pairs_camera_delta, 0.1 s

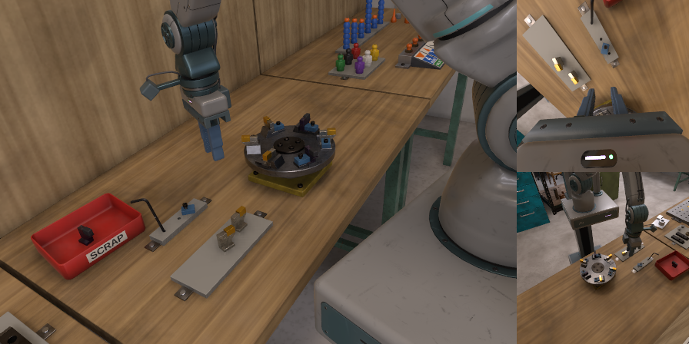R -85 -43 785, 12 83 55, -48 -44 76, 29. Base. Camera 525, -10 -83 -55

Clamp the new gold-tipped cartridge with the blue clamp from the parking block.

position x=-48 y=+20 z=-6 rotation rx=+1.3 ry=+10.8 rz=+7.1 | base forward=+0 left=+0 turn_left=+0.0
